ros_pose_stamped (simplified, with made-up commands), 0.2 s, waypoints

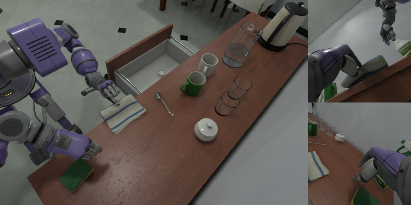R 499 119 958, 16 28 -95, 87 41 26, 17, tips 15 24 124, 15 69 125, 7 44 74, -10 40 66. L 378 304 879, 98 -3 -22, -22 1 -98, 0, tips 15 -35 124, 17 -51 126, 6 -45 63, -10 -43 56. Camera 728 101 1545, -32 41 -85, 70 71 8
right_pose: {position: {x: 0.4992, y: 0.1189, z: 0.9583}, orientation: {x: -0.519, y: -0.840, z: -0.160, w: 0.006}}
right_gripper: {position: 0.0171}
right_thumb: {thumb_x: 0.0151, thumb_y: 0.0243, thumb_z: 0.1242}
right_index: {index_x: 0.0151, index_y: 0.0690, index_z: 0.1253}
right_middle: {middle_x: 0.0066, middle_y: 0.0438, middle_z: 0.0743}
right_ring: {ring_x: -0.0099, ring_y: 0.0400, ring_z: 0.0662}
left_pose: {position: {x: 0.3780, y: 0.3041, z: 0.8791}, orientation: {x: -0.543, y: 0.561, z: -0.447, w: 0.437}}
left_gripper: {position: 0.0000}
left_thumb: {thumb_x: 0.0146, thumb_y: -0.0351, thumb_z: 0.1244}
left_index: {index_x: 0.0166, index_y: -0.0510, index_z: 0.1255}
left_middle: {middle_x: 0.0065, middle_y: -0.0451, middle_z: 0.0626}
left_ring: {ring_x: -0.0104, ring_y: -0.0429, ring_z: 0.0555}

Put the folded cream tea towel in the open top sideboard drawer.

right_pose: {position: {x: 0.4995, y: 0.1195, z: 0.9577}, orientation: {x: -0.519, y: -0.840, z: -0.159, w: 0.007}}
right_gripper: {position: 0.0172}
right_thumb: {thumb_x: 0.0150, thumb_y: 0.0242, thumb_z: 0.1242}
right_index: {index_x: 0.0146, index_y: 0.0697, index_z: 0.1253}
right_middle: {middle_x: 0.0065, middle_y: 0.0435, middle_z: 0.0735}
right_ring: {ring_x: -0.0099, ring_y: 0.0402, ring_z: 0.0657}
left_pose: {position: {x: 0.3921, y: 0.3093, z: 0.8961}, orientation: {x: -0.547, y: 0.610, z: -0.426, w: 0.383}}
left_thumb: {thumb_x: 0.0169, thumb_y: -0.0507, thumb_z: 0.1190}
left_index: {index_x: 0.0199, index_y: -0.0345, index_z: 0.1187}
left_middle: {middle_x: 0.0065, middle_y: -0.0451, middle_z: 0.0625}
left_ring: {ring_x: -0.0103, ring_y: -0.0421, ring_z: 0.0560}
